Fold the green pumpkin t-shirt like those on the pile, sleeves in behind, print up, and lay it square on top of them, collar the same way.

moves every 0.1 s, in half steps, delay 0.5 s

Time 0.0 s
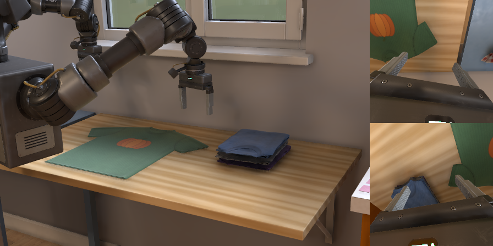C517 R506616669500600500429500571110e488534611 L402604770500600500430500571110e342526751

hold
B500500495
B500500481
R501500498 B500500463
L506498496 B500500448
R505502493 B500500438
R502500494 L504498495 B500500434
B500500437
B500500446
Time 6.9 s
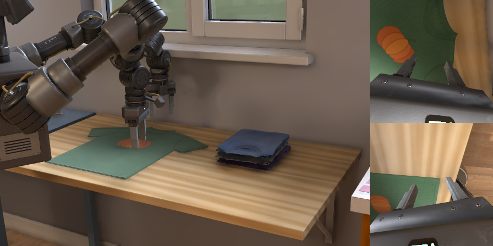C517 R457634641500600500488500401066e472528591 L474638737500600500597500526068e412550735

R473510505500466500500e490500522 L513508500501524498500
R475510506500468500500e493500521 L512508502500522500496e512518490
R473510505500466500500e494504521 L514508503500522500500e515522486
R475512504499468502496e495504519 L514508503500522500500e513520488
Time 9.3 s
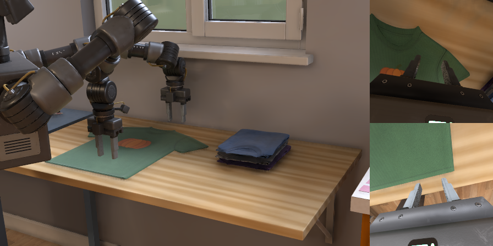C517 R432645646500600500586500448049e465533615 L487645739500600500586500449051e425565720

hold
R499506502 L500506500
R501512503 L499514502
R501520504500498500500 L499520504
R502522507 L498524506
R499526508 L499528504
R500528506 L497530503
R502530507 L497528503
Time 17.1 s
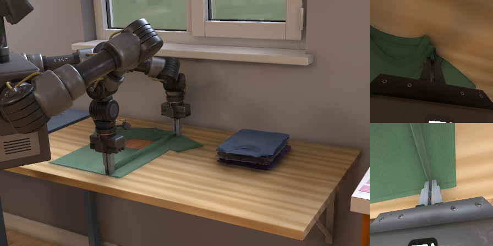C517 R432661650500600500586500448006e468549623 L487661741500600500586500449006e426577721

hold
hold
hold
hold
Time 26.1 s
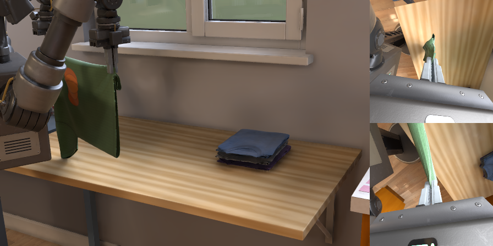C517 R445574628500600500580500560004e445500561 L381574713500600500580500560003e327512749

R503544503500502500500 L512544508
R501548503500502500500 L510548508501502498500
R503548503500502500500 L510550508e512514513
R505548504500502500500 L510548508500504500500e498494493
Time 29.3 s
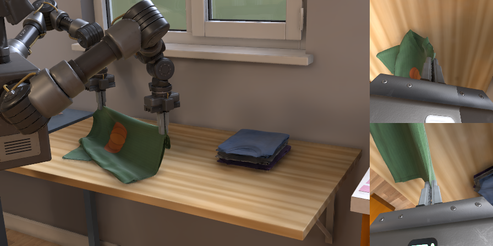C517 R480631657500600500580500560004e474535600 L416632741500600500580500560003e364540767

R525526520501498498500 L521528518e518536509
R523526519 L521526518
R523524519 L519524518
R521522518502498501500 L518520515
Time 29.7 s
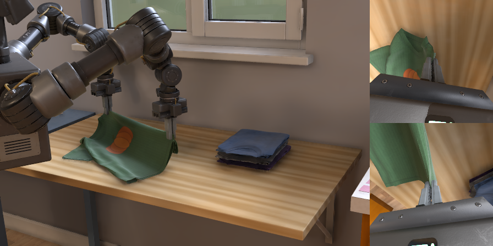C517 R485638661500600499579501561004e475541605 L421638745500600500579500561003e368544767

R520520516e505530517 L516520514
R518518515e505530515 L517518512
R516518514e503526516 L515518512500498500500
R512512508e500516513 L510512508
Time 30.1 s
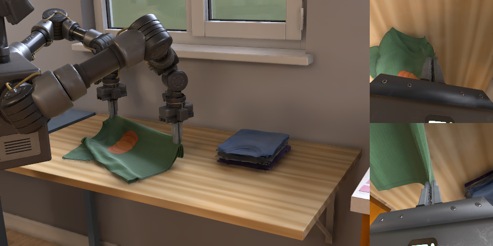C517 R490643665500600500579500561004e475546610 L425643749500600500579500561003e372550768

hold
L500500500
hold
L500498500
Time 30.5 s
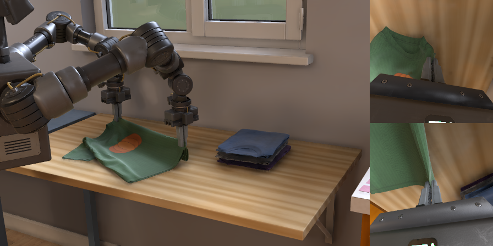C517 R494647668500600500579500562004e475551613 L428647751500600500579500562003e375552768

hold
hold
R503504503 L503502503
R506510506 L508506507
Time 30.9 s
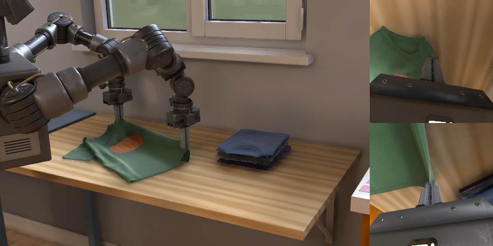C517 R495647669500600500579500562004e475552613 L429648752500600500578500562003e375553768

R511514510 L513510511
R513514511 L517514512
R514514514e498524516 L518514515
R516516514e500532519 L520514516e515518499
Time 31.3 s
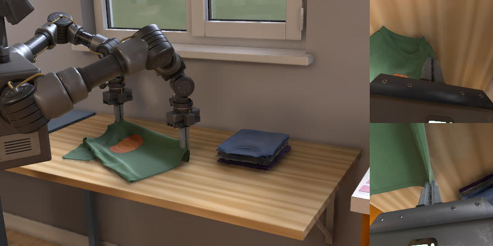C517 R495647669500600500579500562004e475552614 L429648752500600500578500562003e375553768

R518516515e497532520 L519514518500502500500e514526503
R520516516 L521516518e515526501
R520514516499502497500 L522516521
R519514518 L525514520503500499500
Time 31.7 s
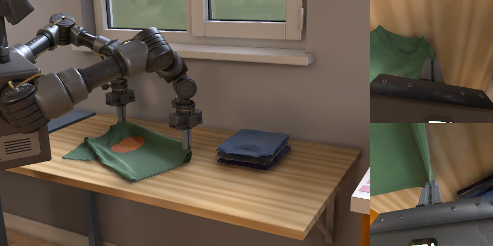C517 R498651671500600500579500562004e475556617 L432651755500600500578500562003e378555767

R522514516e488532528 L525512520
R522514516500500500500e488538528 L525512520501502498500
R520512516 L523512519
R519510518500502500500 L523510519
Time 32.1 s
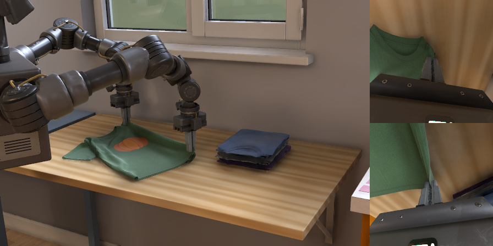C517 R501654674500600500579500561004e474561621 L437654759500600499579501561003e381559767

R519508518 L521508518
R518508515 L521506518502500501500
R517508512 L519508518
R517506512 L520506516502502501500
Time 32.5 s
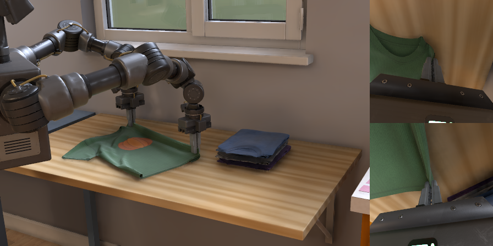C517 R505656677500600500579500561004e471568627 L441656762500600500580500560003e385561766

R515506512 L516504514
R511502510 L513502511
R508502507 L508502507
hold
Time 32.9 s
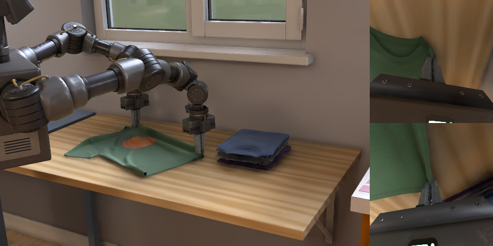C517 R509658680500600500580500560004e467573633 L445658765500600500580500560003e389563763

hold
hold
hold
hold
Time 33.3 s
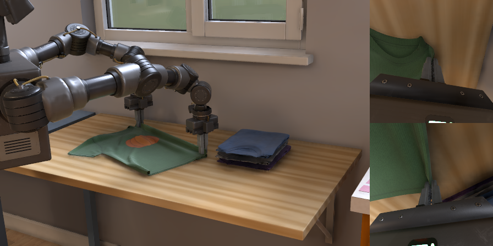C517 R511658682500600500580500560004e464577637 L448658768500600500580500559003e391564762

R500500500500502500510 L500500500498500499510
R500498500500502500505 L500498500498500499506
L500498500500500500497
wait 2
L500500500500500500504
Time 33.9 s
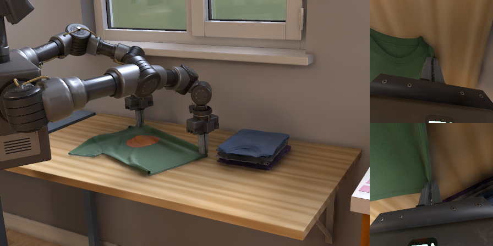C517 R511658682500600500580500560009e463578637 L448658768500600500580500559010e391564762

R500500500500500500508 L500500500500500500511
R500498500
R498498499500500500516 L500498500500500500515
R498496499 L500496500
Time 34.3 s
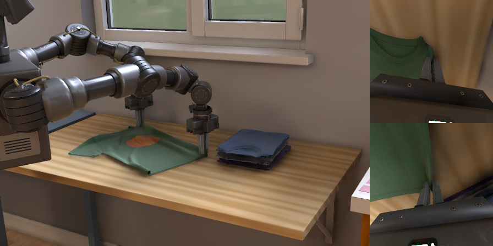C517 R511658682500600500581500559008e463578637 L448658768500600500580500559005e391564762

R501494498500500500508 L500494500500500500508
R501492498 L498492499
R501490498500500500504 L498490499500500500504
R500488500 L498486499
R500486500500500500504 L501484498500500500504
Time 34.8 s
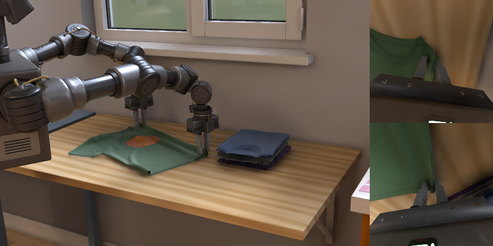C517 R511658682500600500581500559024e463577637 L448658768500600500580500559024e391564762

R498484499 L501482498
R497482497500500500504 L499482497500500500504
R497480497 L497482497
R497478497500500500503 L495480496500500500503
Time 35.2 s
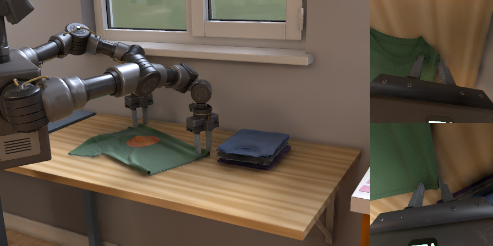C517 R511656682500600500581500559036e464576637 L448657768500600500580500559036e391563762

R495478496 L495478496
R493478495 L495478496
R492478493 L493478495
R491476490 L488476492
